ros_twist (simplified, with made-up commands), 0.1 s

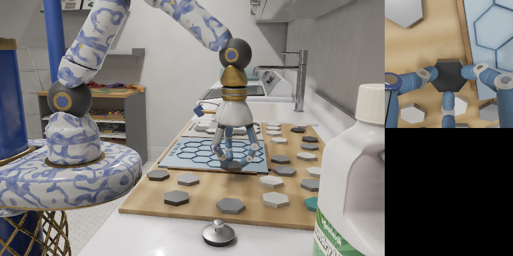R 497 -32 63, 1 0 -100, 70 72 0, 37, tips 0 -25 145, 23 13 146, -24 13 146. Base. Camera 526 -784 328, -16 96 -24, 99 17 0

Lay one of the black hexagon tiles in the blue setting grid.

twist: {linear: {x: 0.047, y: 0.222, z: 0.001}, angular: {x: 0.03, y: 0.01, z: -0.23}}
gripper: {position: 0.022}
thumb: {thumb_x: 0.000, thumb_y: 0.000, thumb_z: 0.000}
index: {index_x: 0.000, index_y: 0.000, index_z: 0.000}
middle: {middle_x: 0.000, middle_y: 0.000, middle_z: 0.000}
cmd_vel: {linear: {x: 0.000, y: 0.000}, angular: {z: 0.00}}
